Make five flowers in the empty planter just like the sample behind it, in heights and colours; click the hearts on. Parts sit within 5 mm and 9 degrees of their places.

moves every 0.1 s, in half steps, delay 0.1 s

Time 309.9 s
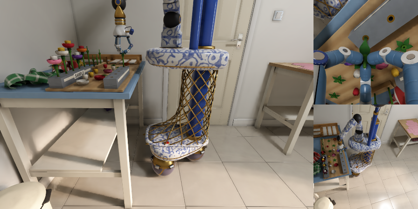C522 R450520496500600502406501465010t500486633i510506633m488506633e504397502

Rt500498500i502501500m498502500
Rt500494500i506504500m495503500
Rt500489500i511506500m491505500
Rt500485500i514508500m487507500
Rt500485503i516509504m485509505
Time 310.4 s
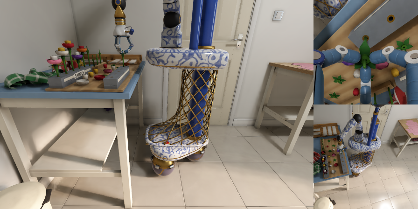C522 R450520496500600502406501465021t500480633i515509633m483509633e504397502

Rt500486508i515509509m485509509
Rm490506508
Ri507505506
Rt500498502i502502502
hold
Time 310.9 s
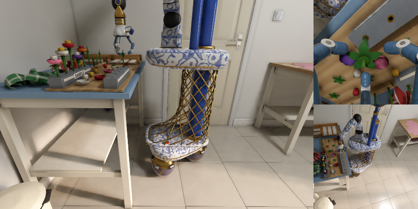C522 R450520496500600502406501465062t500462641i534520641m465520642e504397502

hold
hold
Rt500499500i500499500
hold
hold
